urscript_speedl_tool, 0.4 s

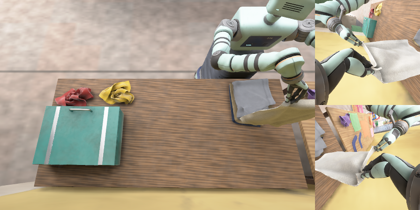R 540 661 252, 0 85 -53, 100 -2 -3, 0, tips 12 33 106, 18 45 106, 5 46 107. L 702 661 251, -1 82 -57, 100 4 4, 0, tips 13 -30 105, 18 -42 105, 4 -44 106. Base. Camera 1135, -1 94 33, 100 1 0

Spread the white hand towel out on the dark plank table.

speedl(in_tool([0.002, 0.000, -0.020, 0.00, 0.00, 0.00]), a=5) # right
rq_move(255) # right
set_thumb([0.000, 0.000, 0.000]) # right
set_index([0.000, 0.000, 0.000]) # right
set_middle([0.000, 0.000, 0.000]) # right
speedl(in_tool([-0.001, -0.001, -0.022, 0.00, 0.00, 0.00]), a=5) # left
rq_move(255) # left
set_thumb([0.000, 0.000, 0.000]) # left
set_index([0.000, 0.000, 0.000]) # left
set_middle([0.000, 0.000, 0.000]) # left
set_base([0.000, 0.000, 0.000])
